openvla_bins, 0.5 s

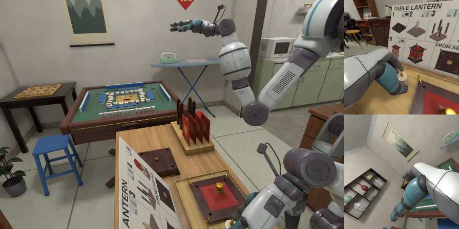R 26 -449 946, -96 23 -17, -27 -50 82, 119, tips 21 -14 152, 30 130 154, 6 130 155. L 168 308 503, -35 69 63, 57 -37 73, 48, tips 22 -24 153, 30 -92 154, 6 -92 154. Camera 576, -3 -90 -44

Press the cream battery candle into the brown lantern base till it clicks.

128 128 128 128 128 128 255 128 128 128 128 128 128 128 128 128 127 128 129 128 128 128 74 128 124 128 128 133 128 128 134 128
